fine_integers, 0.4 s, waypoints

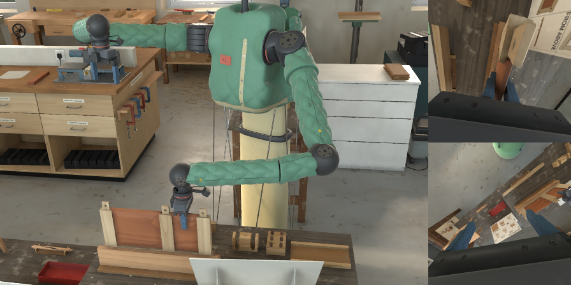R 641 -298 675, 0 0 -100, 0 100 0, 110. L 762 160 221, 0 0 -100, 91 41 0, 17. Base. Camera 1814 1067 1231, -73 -53 -44, -57 82 -4
64065,-29836,67489,1,-31391,8,11000,76193,15972,22081,-17002,-26412,48,1673,0,0,0

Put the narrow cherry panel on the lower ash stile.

64007,-29862,67516,0,-31396,28,11000,76116,15933,22044,-17004,-26413,27,4973,4,-1,1
